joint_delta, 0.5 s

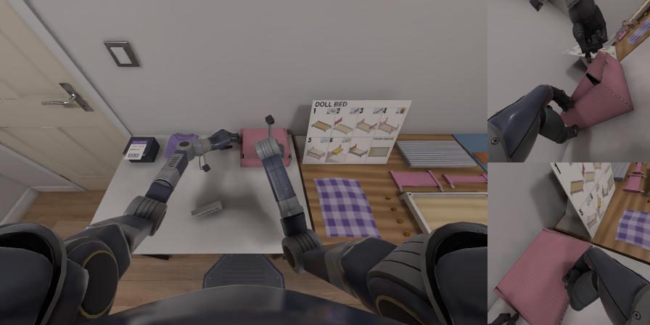R joints -29 22 10 86 -28 -80 113, 570 -100 895, 53 38 -76, 19 -92 -33, 0, tips 21 44 80, 17 46 124, 6 44 74, -10 40 66, -22 39 60. L joints 18 38 -37 38 113 -52 -119, 640 47 852, 47 -49 -73, -22 74 -64, 35, tips 15 -22 125, 24 -71 125, 6 -72 126, -10 -40 66, -22 -39 59. Torso joints 639. Base. Head 0 56. Camera 103 0 1488, 56 0 -83, 0 -100 0

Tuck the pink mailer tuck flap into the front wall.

R498482499480499531520500t500500500i500502501m500499500r500501500l500500500 L497501497492495503498485t500500500i498513497m500500500r500500500l500500500 B500500500
